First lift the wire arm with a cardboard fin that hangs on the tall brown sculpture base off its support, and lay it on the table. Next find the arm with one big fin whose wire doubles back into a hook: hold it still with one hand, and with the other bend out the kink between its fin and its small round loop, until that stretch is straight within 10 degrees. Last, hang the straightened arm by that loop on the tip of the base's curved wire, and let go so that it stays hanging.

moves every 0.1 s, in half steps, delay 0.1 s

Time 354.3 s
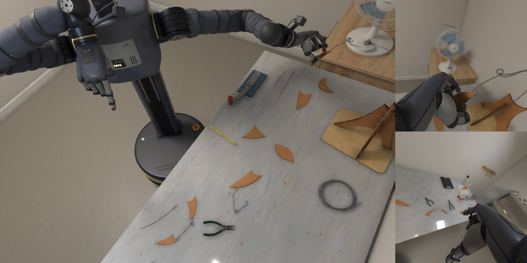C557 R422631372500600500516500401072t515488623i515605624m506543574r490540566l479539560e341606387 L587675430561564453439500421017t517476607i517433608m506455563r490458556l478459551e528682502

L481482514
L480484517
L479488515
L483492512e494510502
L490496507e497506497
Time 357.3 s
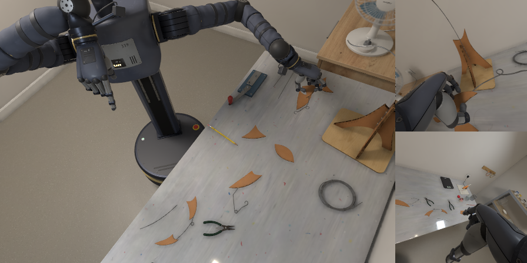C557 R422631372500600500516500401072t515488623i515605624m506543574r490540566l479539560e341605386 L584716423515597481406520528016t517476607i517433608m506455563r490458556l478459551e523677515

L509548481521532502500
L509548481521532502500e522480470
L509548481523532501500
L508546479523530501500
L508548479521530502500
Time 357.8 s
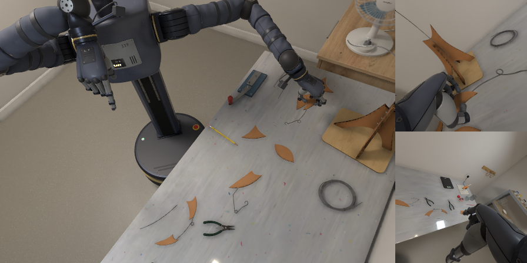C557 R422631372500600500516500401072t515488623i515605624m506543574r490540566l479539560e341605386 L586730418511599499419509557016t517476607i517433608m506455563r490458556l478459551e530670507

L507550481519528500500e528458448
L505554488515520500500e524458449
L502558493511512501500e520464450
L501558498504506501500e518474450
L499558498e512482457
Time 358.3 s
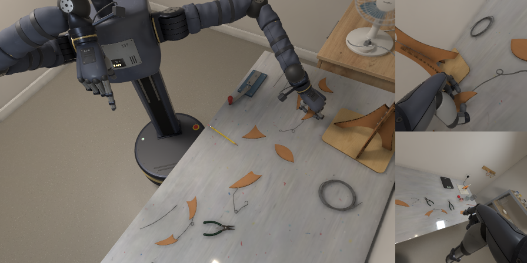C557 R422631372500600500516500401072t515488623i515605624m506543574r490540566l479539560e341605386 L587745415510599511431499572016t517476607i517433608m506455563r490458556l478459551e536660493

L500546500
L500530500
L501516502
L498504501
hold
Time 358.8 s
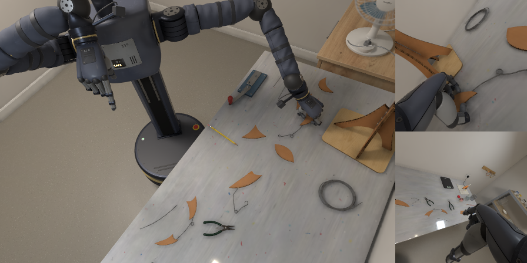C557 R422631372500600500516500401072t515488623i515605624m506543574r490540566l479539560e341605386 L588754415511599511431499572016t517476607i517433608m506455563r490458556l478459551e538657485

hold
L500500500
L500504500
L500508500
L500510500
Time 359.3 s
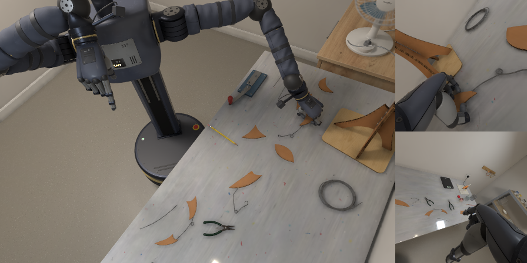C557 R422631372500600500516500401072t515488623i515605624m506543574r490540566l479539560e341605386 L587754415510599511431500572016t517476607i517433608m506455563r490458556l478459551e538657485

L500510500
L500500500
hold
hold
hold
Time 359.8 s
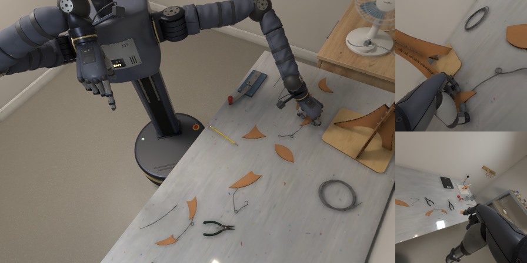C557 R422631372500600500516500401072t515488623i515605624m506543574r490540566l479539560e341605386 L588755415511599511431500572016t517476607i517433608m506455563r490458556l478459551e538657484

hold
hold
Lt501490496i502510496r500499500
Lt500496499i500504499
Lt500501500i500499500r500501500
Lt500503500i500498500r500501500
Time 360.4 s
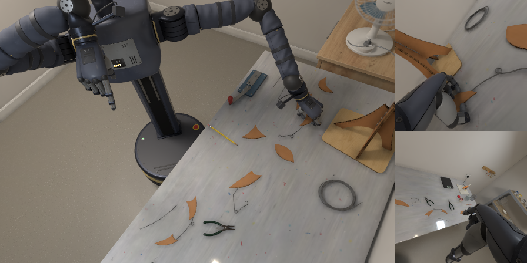C557 R422631372500600500516500401072t515488623i515605624m506543574r490540566l479539560e341605386 L588755415511599511431500572016t517476607i517433608m506455563r490457556l478459551e538657484

Lt500504501i500496500
Lt499507500i499491499m500501503r500501502l500501501
Lt498508501i498490501m500501507r500501504l501503503
Lt499506501m500501508l501502505
Lm500500506r500500506
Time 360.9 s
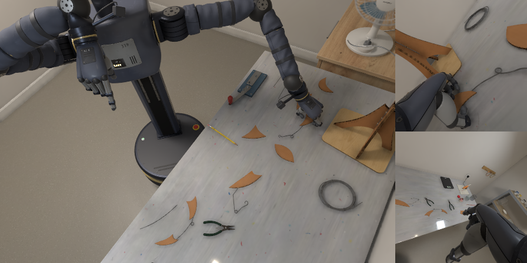C557 R422631372500600500516500401072t515488623i515605624m506543574r490540566l479539560e341605386 L588755415511599511431500572027t516483608i516424608m506456566r491459558l478460553e538657484

Li500498500m500500505l500500503
L500500500r499500504
Ll500500502
L500498500i500499500r500500502
L500490500l500500502
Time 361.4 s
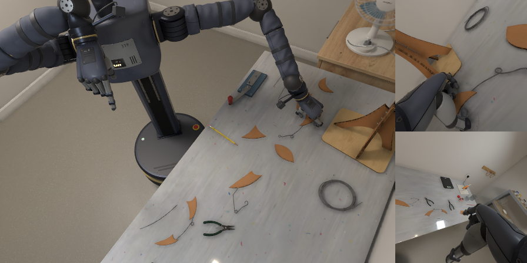C557 R422631372500600500516500401072t515488623i515605624m506543574r490540566l479539560e341605386 L588755415511599511431500572032t516486609i516421609m506457574r490460565l479461558e538657484

L498480501
L495464497
L487450491500502500500i500501500e496494528
L469452474498504501500
L452466458499504502500
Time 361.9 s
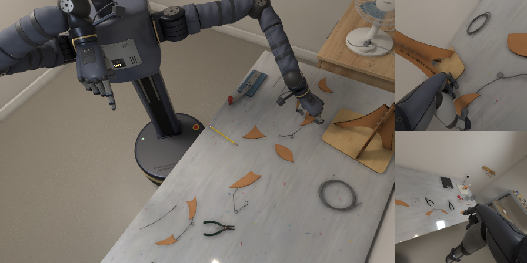C557 R422631372500600500516500401072t515488623i515605624m506543574r490540566l479539560e341605386 L586748414511599510431500573032t516486609i516420609m506457574r490459566l478461560e537657489

L437482444497506505500
L428492434497508505500
L425496431497508503500
L423494432497508503500
L421494434497508505500
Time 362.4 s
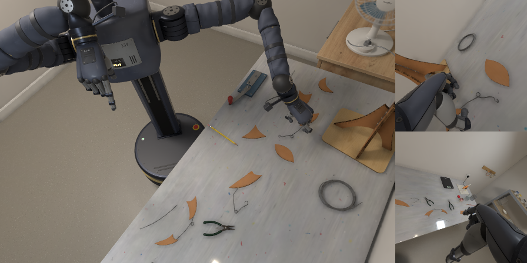C557 R422631372500600500516500401072t515488623i515605624m506543574r490540566l479539560e341605386 L569743399508599507436500577032t516486609i516421609m506457574r490459566l478461560e538656484

L423496433497508505500
L425496433497508505500
L423496432495508504500
L423496433497506503500
L423494432497508505500
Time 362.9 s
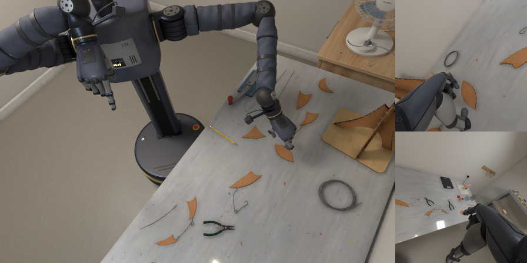C557 R422631372500600500516500401072t515488623i515605624m506543574r490540566l479539560e341605386 L549741381505600504442500581032t516486609i516421609m506457574r490459566l478461560e539655471

L423494432497508505500
L423496433497508503500
L426496435497506503500
L429500438497506503500
L434504443497504503500
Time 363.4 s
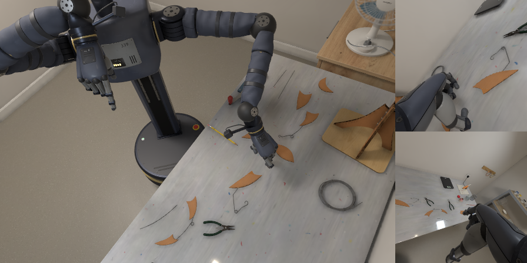C557 R422631372500600500516500401072t515488623i515605624m506543574r490540566l479539560e341605386 L528740363502600501447500585032t516486609i516421609m506457574r490459566l478461560e537656453

L443508450
L460508464e484502455
L475508478
L488502489
hold
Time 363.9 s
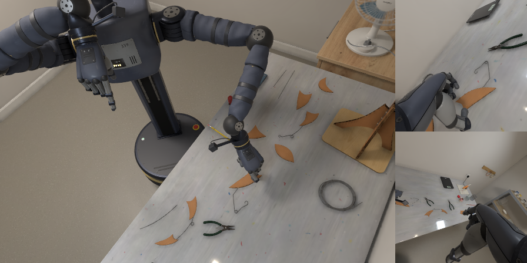C557 R422631372500600500516500401072t515488623i515605624m506543574r490540566l479539560e341605386 L514742352500600500449500586032t516486609i516421609m506457574r490459566l478461560e532658439

hold
hold
L504512501
L511524501501498502500
L518536499501494502500
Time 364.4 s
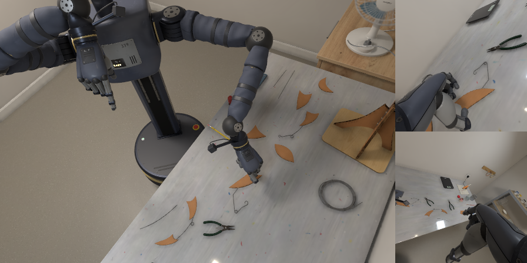C557 R422631372500600500516500401072t515488623i515605624m506543574r490540566l479539560e341605386 L514743352500600500449500586032t516486609i516421609m506457574r490459566l478461560e532658439

L522544497501492502500
L515542500
L508534500500498500500
L502524499500498500500
L500518500
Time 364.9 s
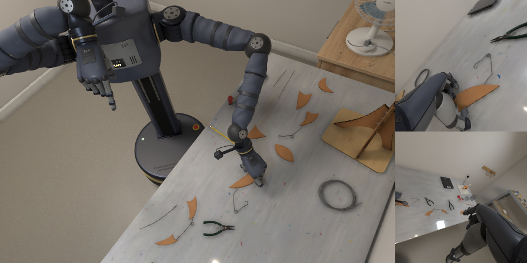C557 R422631372500600500516500401072t515488623i515605624m506543574r490540566l479539560e341605386 L518753351499600501445499584032t516486609i516421609m506457574r490459566l478461560e531663436

L500510500
L501508502
hold
Li500499501
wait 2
Lt501495498i501505499
hold
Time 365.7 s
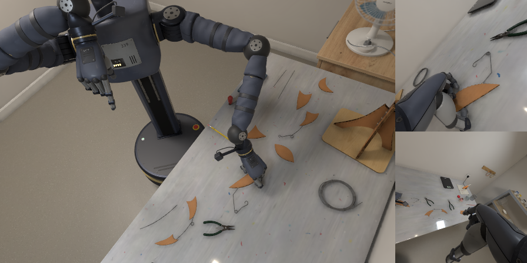C557 R422631372500600500516500401072t515488623i515605624m506543574r490540566l479539560e341605386 L518755351499600500444499583032t516486608i516421609m506457574r490459566l478461560e530664436

hold
Lt500495499i500505500
Lt500496500
Lt500498500i500500501
Lt500499500i500502500
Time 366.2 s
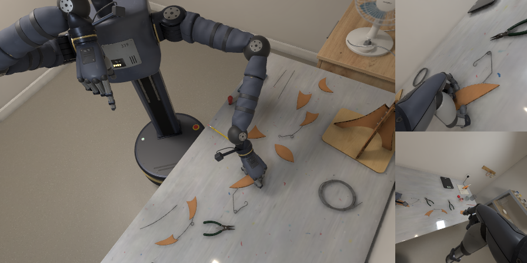C557 R422631372500600500516500401072t515488623i515605624m506543574r490540566l479539560e341605386 L519756351499600500444499583023t516480606i516426607m506457574r490459566l478461560e530664436

Lt500498499i500504499m500500498r500500497l501499498
Lm500500497
Lt501497499i501505499m500500497l501500497
L499504502t500496499m500500497r500500497l500500498
Lm500500497l500500498
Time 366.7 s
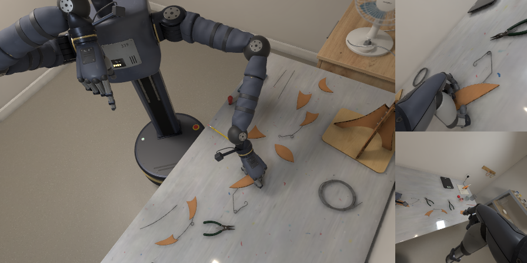C557 R422631372500600500516500401072t515488623i515605624m506543574r490540566l479539560e341605386 L519756351499600500444499583023t517480606i517426607m506456571r490460563l479461557e530664436

Lm500500497r499499498l500499498
R501502496502502499500t500508501i500492501 L499502502i500506499r499499498
R501504491505504496500t500512501i500489501e494500502 L499500502t500495499i501506499
R500508481510506493500t500512501i500487501e489498503 L498492501t500494499i501507499e501490498
R502512472517510487500t500513500i500487500e487506498 L498482501i501508498
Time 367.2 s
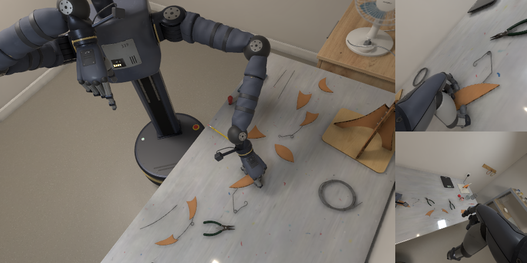C557 R422631371502600503514502401057t515497624i516596625m506543574r490540566l479539560e341605386 L518755351499600501444499583023t517480606i517427607m506456568r490459560l479460555e530664436

R502516466522514483500t500513500i500486500e488518487 L496466499t500492498l500500499
R500520460524516482500t500513500i500487500 L492452500t500491498i501509497m500499499
R502520460524516482500t500512500i500487500 L485438498
R505520461524514482500t500511500i500489500 L481432500501498502500t501490497i502510496m500500498r500499499
R503518461524516482500t500509500i500495500 L477430501502496508500
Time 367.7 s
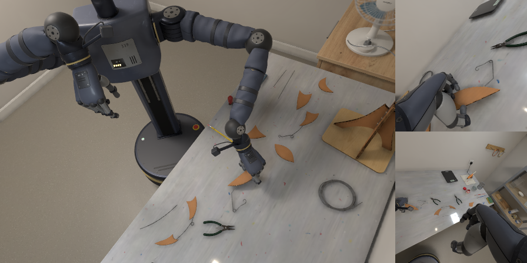C557 R424636362519596522503522402028t515516624i516575625m506543574r490540566l479539560e338610383 L516744351499600500444499583023t516480607i516427608m506456567r490459560l478460554e532659438

R503520461524516482500t500499500i499500500 L468434499503492516500t501488497i502511496m500500498r500499498l500499499
R503520461522516483500t500503499i500493499r500500499l500500499 L462440499505488524500e502474501
R503520461522516483500t500502500i500498500l501500500e495518491 L457444496505486530500t501487496i502513495l500499498e500476500
R503520461523516480500t500507499i500495499l500500499e493534485 L455446497505484532500e500482500
R503522461523516480500t501515497i501488497m500500497r500500497l500500498 L454448499506484534500t501486495m500499499r500499498e501488504
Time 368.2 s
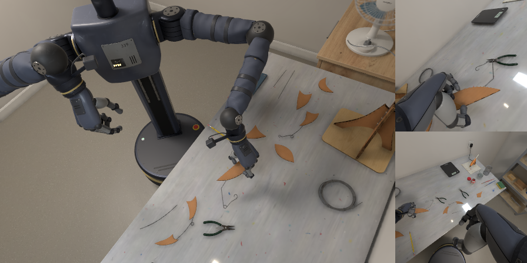C557 R425641352538585537495542409019t515522624i516569625m506543574r490540566l479539559e336618379 L506727351480598503438485577023t517480607i517427608m506456565r490458558l478459552e533653440

R503522461524516482500t500501500i500499500m500500501r500500501l500499500 L453446498504484534500e501488504
R503522461524514482500t500504499i500495499m500500499r500500499l500500499 L453448498504484532500e501490502
R503520463524516482500t499493502i499508502m500500502r500500502l500500501 L454448499505484532500e501490502
R503522463524516482500 L454450499506484534500e500492500
R503522463524516482500 L454448499506484534500e498490501
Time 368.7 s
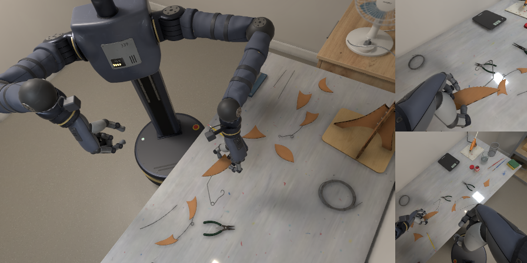C557 R427646342557567547491562422012t515527624i515566625m506543573r490540565l478539559e335628375 L492713351451587502435462566024t517480607i517427608m506455564r490457556l478458551e533650440

R503522463524516482500 L454450499506484534500
R503522463524516482500 L452448500506484534500
R505520463523516480500 L452448500504484534500
R504522465523516480500 L452450502504484532500
R504522465524516482500 L452450500505484532500
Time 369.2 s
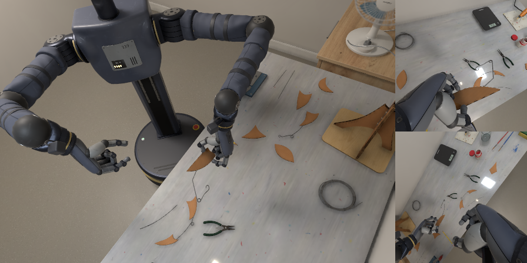C557 R429651332574544550494579439017t515524625i515570625m506543574r490540566l478539559e337638373 L479698351427568496441440554024t517480607i517427608m506455564r490457556l478458551e533648440

R504522465524516482500 L452450500506484534500
R504524465524516482500 L452452500504482534500
R506522465524516482500 L454452499504482532500
R507522467522514483500 L452450500504484532500e500492500
R507522467522514483500 L450450501506484534500
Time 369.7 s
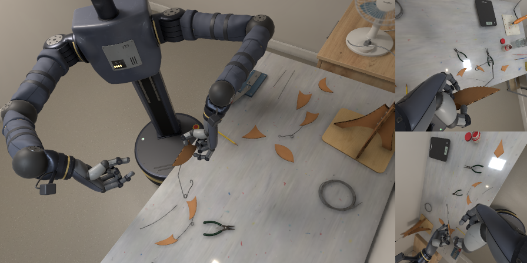C557 R430656323587520546501591459017t515524625i515570625m506543574r490540566l478539559e339647371 L465684350411544485454421542024t517480607i517427608m506455564r490457556l478458551e533648441

R505522467524516482500 L450450501504484534500
R511520474523514485500 L449452503504484534500
R523514485517512487500 L451452503504484532500
R533510498510508491500 L452452502504484532500
R541504511 L452454502506486532500
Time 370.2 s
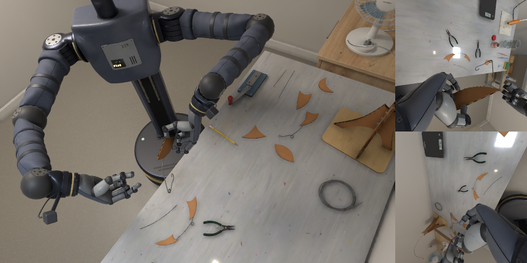C557 R434660316593500537510596476017t515524625i515570625m506543574r490540566l478539559e343653371 L451670350405517473475409532024t517480607i517427608m506455564r490457556l478458551e533647440

R540500515 L459460502504488526500
R531500512 L471472502501492518500
R519498507 L485484500502494512500
R507498504 L494494500
hold
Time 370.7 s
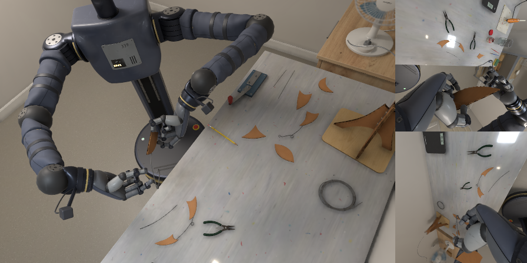C557 R443660318593499536511597476017t515524625i515570625m506543574r490540566l478539559e347654371 L444661350407500464489404527024t517480607i517427608m506455564r490457556l478458551e532646439

hold
hold
hold
R499502504501508498500
R499502509503518497500
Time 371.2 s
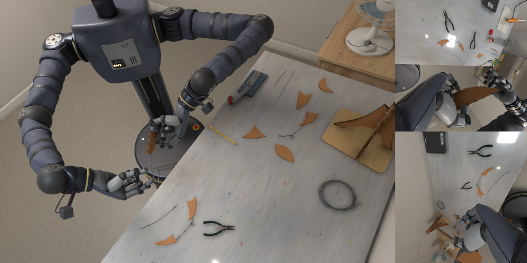C557 R443660318593498536511597476017t515524625i515570625m506543574r490540566l478539559e347654371 L443661350406500465489404527024t517480607i517427608m506455564r490457556l478458551e532646439

R494504514505528494500 L498500501
R493502519504532493500
R500502519503530491500
R508500514502522493500
R517500509501512498500
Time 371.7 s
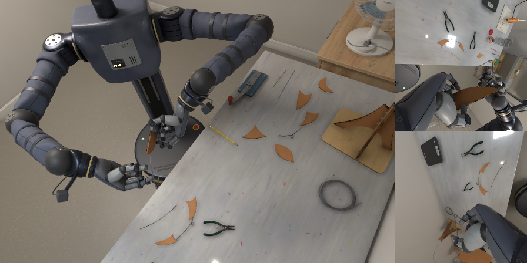C557 R442661321599492511511597477017t515524625i515570625m506543574r490540566l478539559e332658372 L443661350406500465489404527024t517480607i517427608m506455564r490457556l478458551e532647439

R522498504
R520498502498500499500
R510500499491500499500
R504502501480502498500
R502504499472504498500
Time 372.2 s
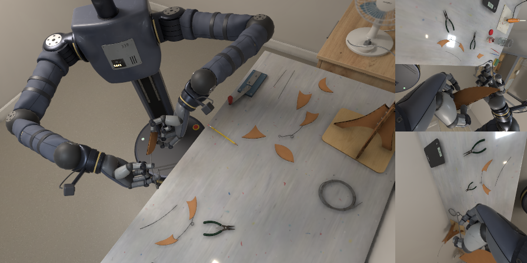C557 R447661322599491508511595472017t515524625i515570625m506543574r490540566l478539559e333658372 L444661350406500465489404527024t517480607i517427608m506455564r490457556l478458551e532647439

R500506500470504497500e480500504
R499506498470502497500
R499506498468502497500
R500508500468504497500
R500504500470504497500
